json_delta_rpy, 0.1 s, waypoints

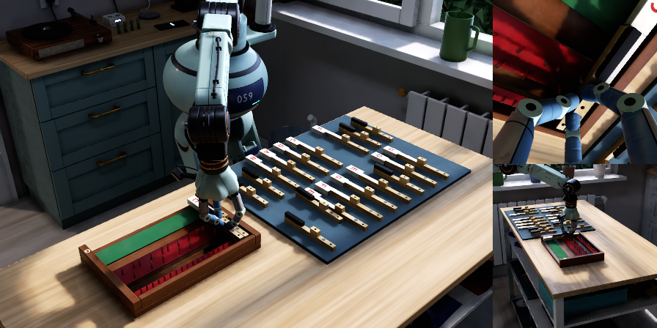R 519 -443 59, -1 9 -100, 0 100 9, 10, tips 0 -3 144, 16 6 146, -17 7 146. Base. Camera 1351 -1066 837, -65 55 -52, 65 76 -1

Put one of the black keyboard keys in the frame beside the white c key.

{"arm": {"position": {"x": 0.1, "y": -0.2, "z": 0.5}, "rotation": {"roll": -0.1, "pitch": 0.2, "yaw": 0.2}, "grip": 0.00, "thumb": {"thumb_x": 0.0, "thumb_y": 0.5, "thumb_z": -0.3}, "index": {"index_x": -4.5, "index_y": -0.5, "index_z": -1.5}, "middle": {"middle_x": 4.0, "middle_y": -0.5, "middle_z": -1.5}}, "base": {"forward": -0.1, "left": -0.4, "turn_left": 0.0}}
